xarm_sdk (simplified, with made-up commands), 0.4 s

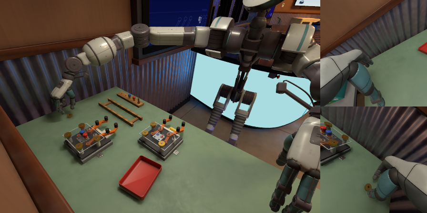R 822 -752 57, 0 1 -100, 100 0 0, 22, tips 21 29 153, 22 87 155, 8 54 93. L 811 219 241, 1 0 -100, -100 0 -1, 119, tips 21 14 152, 30 -130 154, 6 -130 154. Base. Camera 1167 80 600, -70 -43 -56, -55 84 4
right.set_servo_cartesian([821.9, -751.8, 57.0, -179.8, -0.4, 90.1])
right.set_gripper_position(155)
right.move_thumb(21.3, 28.6, 153.4)
right.move_index(22.5, 87.2, 154.9)
right.move_middle(8.4, 54.2, 93.0)
left.set_servo_cartesian([810.7, 219.1, 241.4, -179.7, -0.3, -90.1])
left.set_gripper_position(850)
left.move_thumb(21.4, 13.5, 151.9)
left.move_index(29.9, -129.6, 153.6)
left.move_middle(5.8, -130.1, 154.5)
base.move(0.0, 0.0, 0.0)

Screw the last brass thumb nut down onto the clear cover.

right.set_servo_cartesian([822.1, -751.6, 54.0, -179.7, -0.5, 90.2])
right.set_gripper_position(158)
right.move_thumb(22.1, 28.4, 153.4)
right.move_index(21.8, 86.6, 154.8)
right.move_middle(8.3, 54.3, 92.7)
left.set_servo_cartesian([810.8, 219.2, 240.9, -179.7, -0.3, -90.1])
base.move(0.0, 0.1, 0.0)
